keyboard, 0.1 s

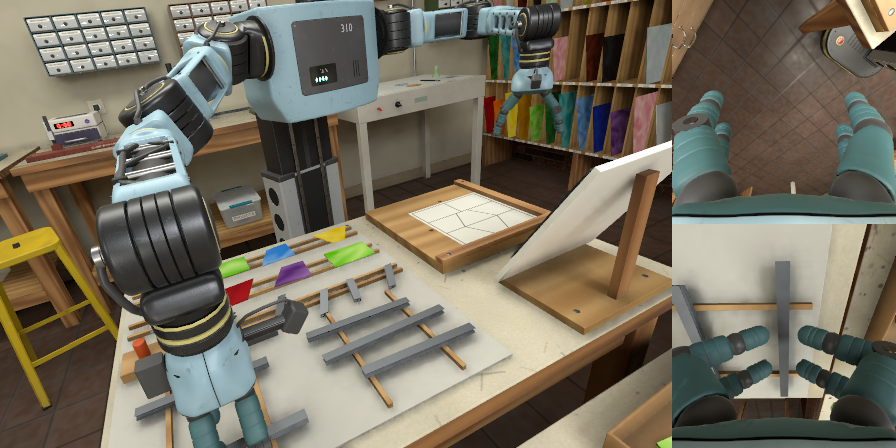R -139 329 233, 0 100 0, 41 0 -91, 22, tips 19 -19 109, 19 19 109, -19 19 109, -19 -19 109. L 429 231 886, 0 100 0, -93 0 36, 112, tips 19 66 131, 19 -66 131, -19 -66 131, -19 66 131. Base. Camera 1211, -6 43 90, 99 13 0

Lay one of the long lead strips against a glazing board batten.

R> a2 f4 s1
